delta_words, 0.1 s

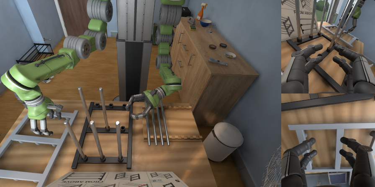R -353 570 362, 0 100 0, -7 0 -100, 61, tips 18 -39 147, 18 39 147, -18 39 147, -18 -39 147. L -10 555 436, -82 29 -49, -57 -28 77, 27, tips 18 21 146, 18 -21 146, -18 -22 146, -18 21 146. Base. Camera 666, 4 70 71, 100 -6 0

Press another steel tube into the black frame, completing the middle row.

R right 0 tipaway 0 open 1t500500500i500500500m500500500r500500500 L right 48 down 7 away 11 tipaway 13 ccw 4 tipright 4 close 1i500500500m500500500r500500500 B500500500
